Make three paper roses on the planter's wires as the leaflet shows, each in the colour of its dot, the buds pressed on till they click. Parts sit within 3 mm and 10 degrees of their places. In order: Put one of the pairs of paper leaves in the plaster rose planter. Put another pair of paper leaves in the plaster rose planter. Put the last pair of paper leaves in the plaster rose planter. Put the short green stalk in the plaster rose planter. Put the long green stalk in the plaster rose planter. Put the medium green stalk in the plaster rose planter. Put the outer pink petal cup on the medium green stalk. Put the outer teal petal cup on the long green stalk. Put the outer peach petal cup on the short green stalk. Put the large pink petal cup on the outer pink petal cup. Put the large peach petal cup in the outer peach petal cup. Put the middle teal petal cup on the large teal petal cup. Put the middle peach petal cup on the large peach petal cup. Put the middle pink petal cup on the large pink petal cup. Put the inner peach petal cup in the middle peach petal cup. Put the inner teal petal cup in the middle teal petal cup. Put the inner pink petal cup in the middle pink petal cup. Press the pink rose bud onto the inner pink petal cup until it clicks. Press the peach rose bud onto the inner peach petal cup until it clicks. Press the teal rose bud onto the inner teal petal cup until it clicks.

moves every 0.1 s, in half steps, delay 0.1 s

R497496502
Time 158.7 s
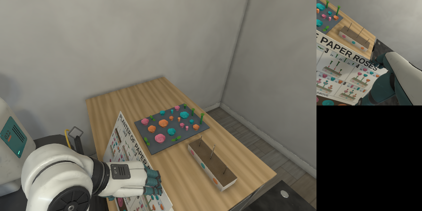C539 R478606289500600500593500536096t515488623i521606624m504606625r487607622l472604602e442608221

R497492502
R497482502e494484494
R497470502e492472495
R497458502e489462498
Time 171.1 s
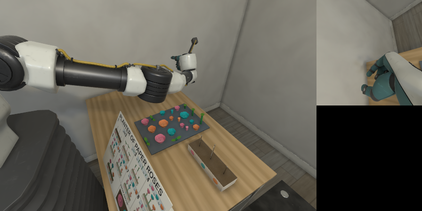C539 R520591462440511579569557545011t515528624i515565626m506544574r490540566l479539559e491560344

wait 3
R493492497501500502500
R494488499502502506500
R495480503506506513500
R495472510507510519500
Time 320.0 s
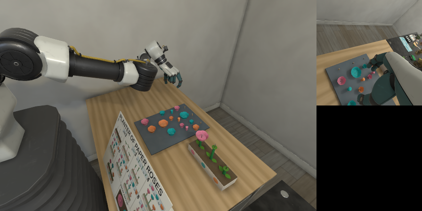C539 R515620440500600500587500450066t515506624i524587625m506587626r490540566l479539559e479568371

R554568477497472492500
R556576462493470493500
R552584448492472495500
R543586444496476498500
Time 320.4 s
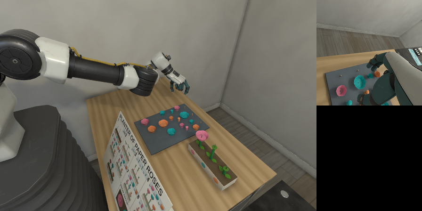C539 R526634437504600498594496467066t515506624i524587625m506587626r490540566l479539559e480571367

R529582444502482503500
R514572451504486507500
R503556463504492507500
R498536478505496504500
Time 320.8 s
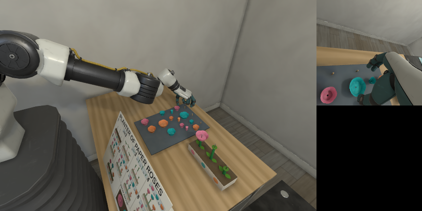C539 R533652426502600498598497481066t515506624i524587625m506587626r490540566l479539559e482574358

R495522489
R497514495501500502500
R496504500
hold
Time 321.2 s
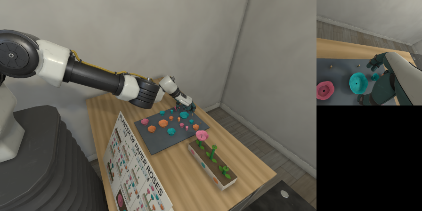C539 R533659423500600500599500483066t515506624i524587625m506587626r490540566l479539559e481577356

hold
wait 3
R496496500
hold
hold
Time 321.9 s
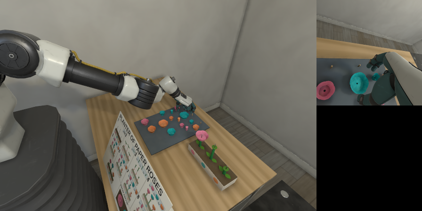C539 R533659423500600500599500483066t515506624i524587625m506587626r490540566l479539559e480577357

hold
R499506498
R497520499
R497530499
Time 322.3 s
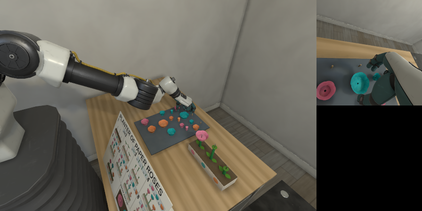C539 R533660423500600500599500483066t515506624i524587625m506587626r490540566l479539559e479578357

R497530499
R496524498
R494514499
hold
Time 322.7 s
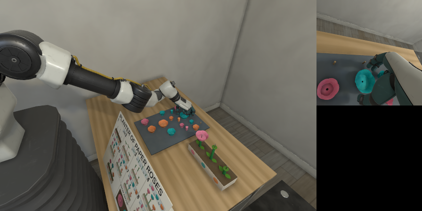C539 R533667424500600500599501483066t515506624i524587625m506587626r490540566l479539559e473584361

hold
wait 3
R499494498
hold
hold
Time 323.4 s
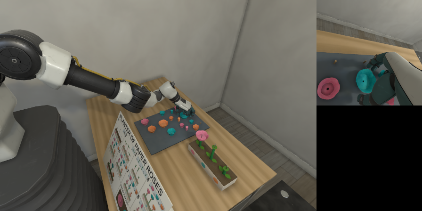C539 R533667424500600500599500483066t515506624i524587625m506587626r490540566l479539559e472585362

hold
Rt500506500i500495500m500495500
hold
Rt500505500i500495500m500495500
Ri500499500m500499499
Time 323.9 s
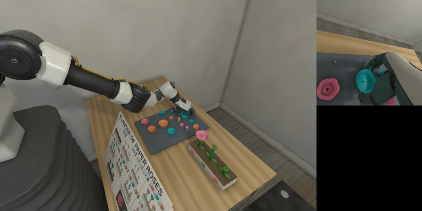C539 R533667424500600500599500483057t515511624i524583625m506583626r490540566l479539559e472585362

Rt500504500i500498500m500498499r500500498l500500498
Rt500502500r499500500l500499500
Rt500503500i500498500m500498500r500500499l500500499
Ri500498500m500497500r500501498l500501499
Rt500503500l501501498
Ri500498500r500501498
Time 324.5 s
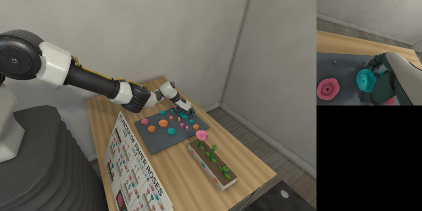C539 R533667424500600500599500483053t515513624i524581625m506580625r490541564l478540558e472585362

Rt500504500l500500499
Rt500503500r500500499l500500499
Rt500502500
Rm500499500
Rt500501500r500500501l500500501
R496496498
Ri500499500r500500502
Rt500501500l500499501
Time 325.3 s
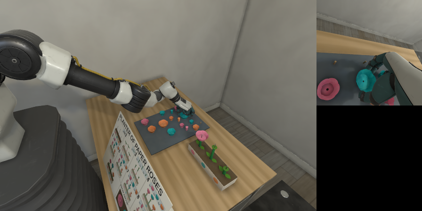C539 R533667424500600500599500483052t515513624i524580625m506580625r490541563l478540557e472585362

hold
hold
R496484498l501500501
R497470499r500500501
R497448502
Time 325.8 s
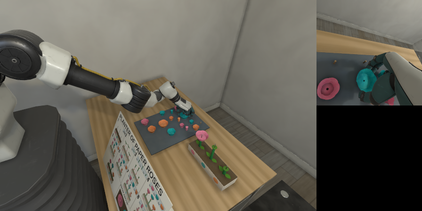C539 R533667424500600500599500483051t515513625i524580625m506580625r490541564l479539558e472585361

R492430510500496500500
R487414527499490503500
R480410543500484504500
R473414558500478504500
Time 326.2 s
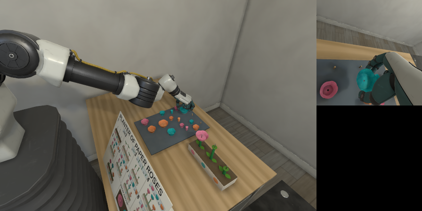C539 R532654426499600501599501486051t515513625i524580625m506580625r490541565l479539559e482574357

R466420569500474504500
R463428576500470504500
R460434579499468503500
R460438579501466502500
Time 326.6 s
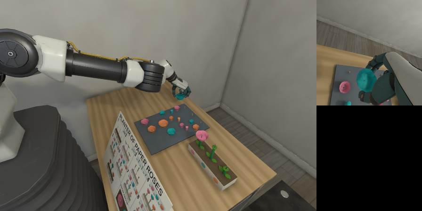C539 R526639440496600501600504504051t515513625i524580625m506580625r490541565l479539559e486563362

R458442576500464500500
R458446572502462499500
R459450566502464496500
R464456556502468496500
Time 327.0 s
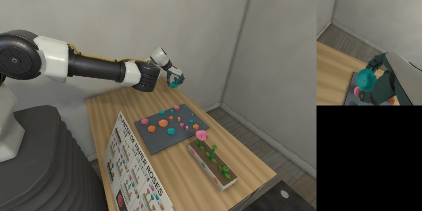C539 R518627457496600499595504529051t515513625i524580625m506580625r490541565l479539559e482567368

R468464544502472496500
R476474529502478496500
R484480520501486497500
R489488509501492497500
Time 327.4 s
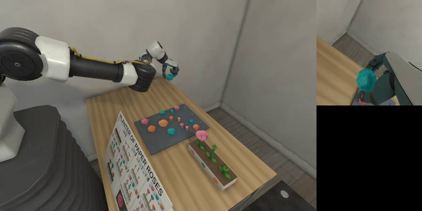C539 R512620467499600500587501549051t515513625i524580625m506580625r490541565l479539559e478569373

R493492504
R496494500500498500500
hold
R498496497
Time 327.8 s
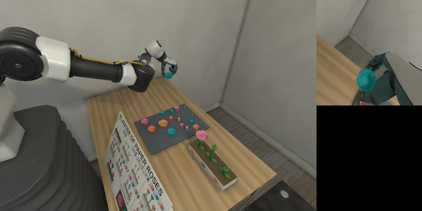C539 R511619469500600500585500552051t515513625i524580625m506580625r490541565l479539559e476570374

hold
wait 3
R500498496
hold
hold
